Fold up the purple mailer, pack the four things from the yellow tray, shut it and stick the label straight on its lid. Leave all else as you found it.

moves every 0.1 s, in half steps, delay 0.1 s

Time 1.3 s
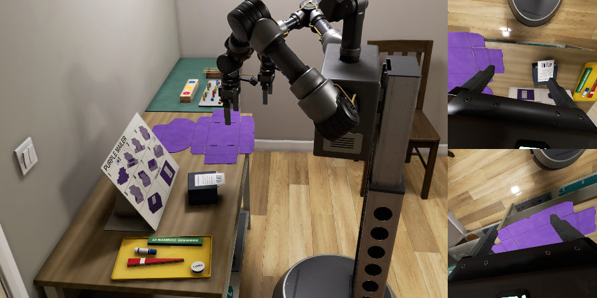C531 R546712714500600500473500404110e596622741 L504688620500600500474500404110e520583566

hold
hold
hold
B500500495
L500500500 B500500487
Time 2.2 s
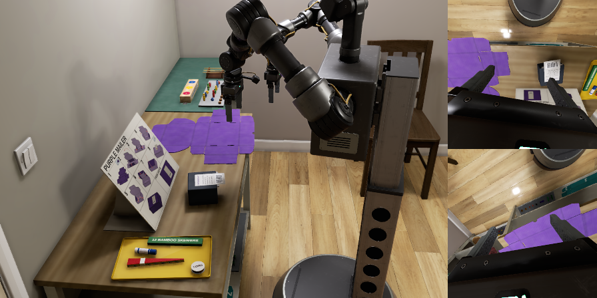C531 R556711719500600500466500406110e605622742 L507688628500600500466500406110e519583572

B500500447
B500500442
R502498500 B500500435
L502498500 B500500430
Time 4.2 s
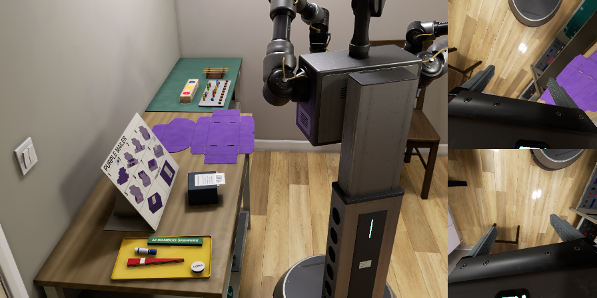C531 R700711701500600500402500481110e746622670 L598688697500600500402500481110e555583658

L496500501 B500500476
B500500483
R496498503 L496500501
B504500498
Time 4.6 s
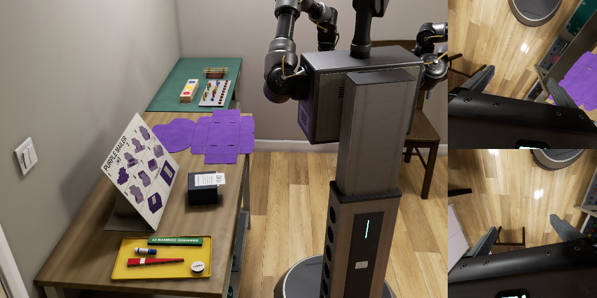C531 R708711695500600500401500488110e752622660 L606688698500600500401500488110e561583662

R498500500 B513500501
L498500502 B525500501
B537500501
B547500501
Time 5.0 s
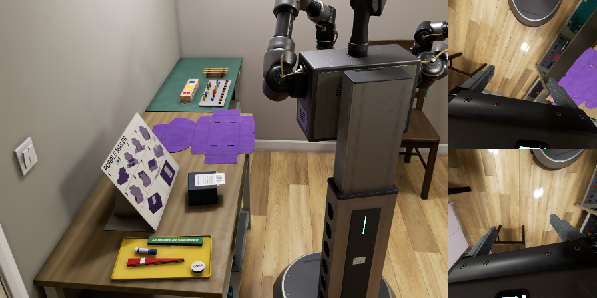C531 R707711702500600501401500488110e751622665 L605687704500600500401500487110e561583668

B555500502
B561500502
B564500501
B565500501
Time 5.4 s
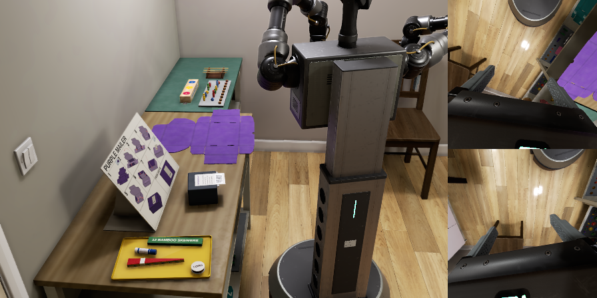C531 R703711728500600500401500487110e748622688 L601688729500600500401500487110e558583691

B562500501
B559500501
B554500501
B545500501
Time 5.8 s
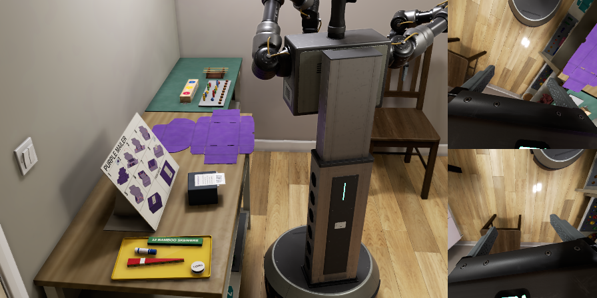C531 R699712755500600500401500487110e744622716 L597688757500600500401500487110e554583718

B536500501
B525500501
B512500501
B503500502
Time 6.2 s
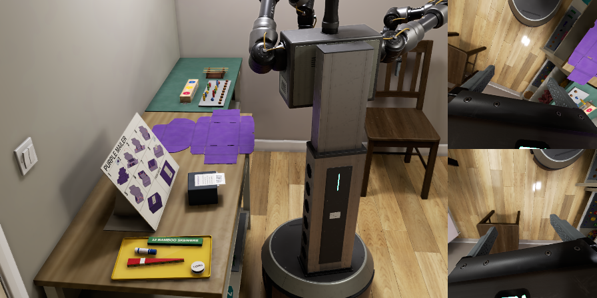C531 R697712770500600500401500487110e742622733 L595688771500600499401500486110e551583734

B499500508
B499500517
B500500526
R495500505 L495502505 B500500535
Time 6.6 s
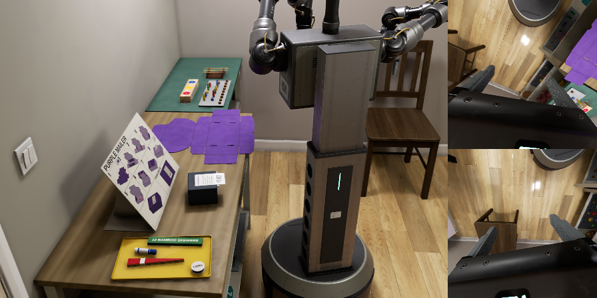C531 R693711772500600500401500483110e740622737 L591687769500600500401500483110e549583733

R495500505 L494502503 B500500542
B500500549
B500500555
B500500562
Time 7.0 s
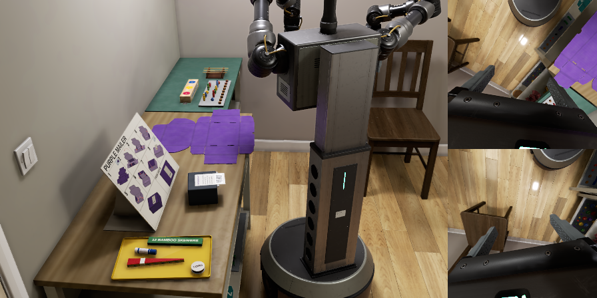C531 R676711783500600500405500470110e729622753 L575688767500600500405500470110e540583726

R498500500 L498500500 B500500568
B500500571
B500500576
R498498498 B500500578
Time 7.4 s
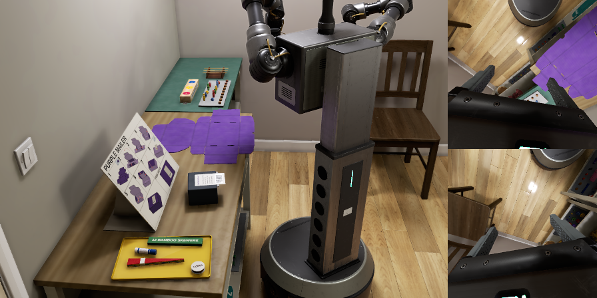C531 R648712796500600500413500451110e706622777 L553688759500600500413500450110e527583712

B500500579
L500500498 B500500581
B500500581
B500500582
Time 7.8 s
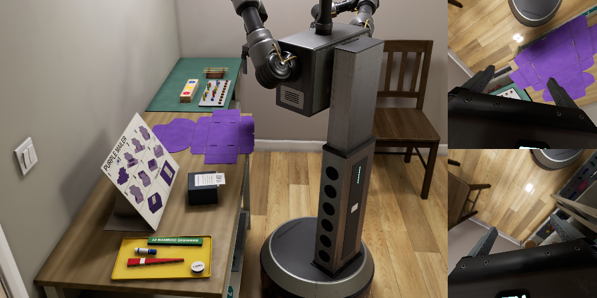C531 R612711803500600500428500431110e674622798 L529688743500600500428500431110e516583692

B500500579
B500500576
B500500572
B500500569
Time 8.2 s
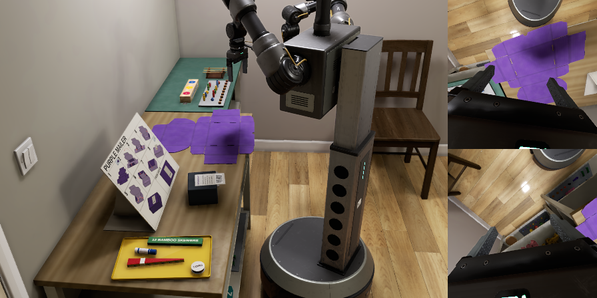C531 R577711800500600500446500416110e637622811 L510688723500600500446500416110e510583670

B500500562
R502500500 B500500556
B500500551
B500500544
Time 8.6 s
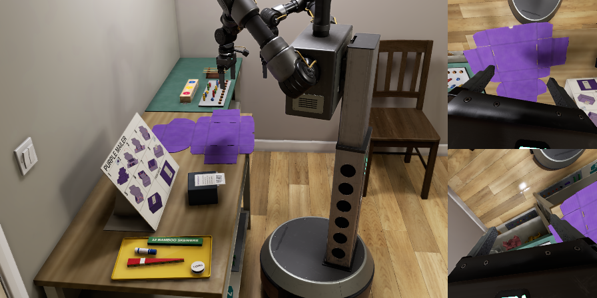C531 R551711793500600500463500407110e607622815 L500688705500600500463500407110e509583651

B500500536
B500500527
R502500502 L502500502 B500500518
L503498504 B500500510
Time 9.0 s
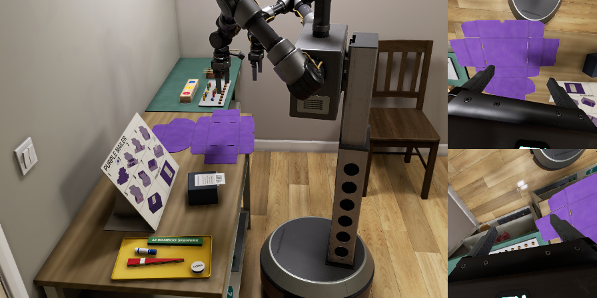C531 R537711787500600500472500404110e589622814 L495688694500600500473500404110e510583640

R504500501
hold
L500500500
hold
